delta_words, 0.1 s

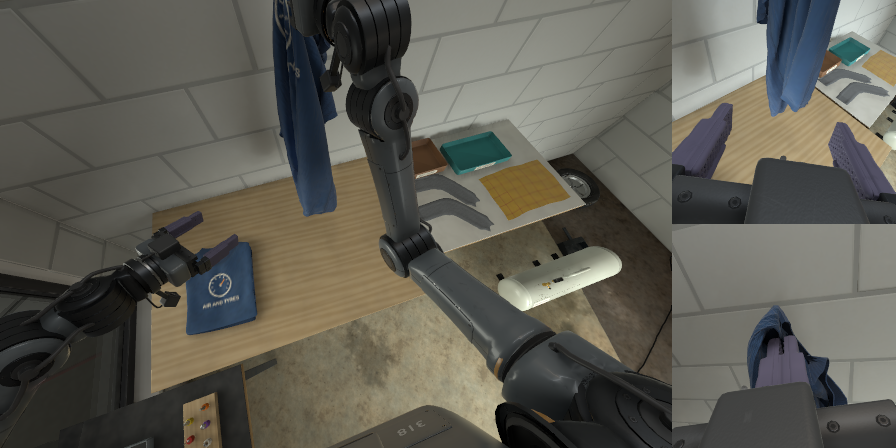R -59 159 487, -47 8 88, 88 0 47, 3. L -262 454 199, 48 41 78, 85 0 -52, 94. Base. Head -18 65. Camera 1017, 0 90 43, 100 0 0

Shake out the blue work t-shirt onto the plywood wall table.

R up 58 near 1 tipaway 0 close 3 L away 1 B500500500
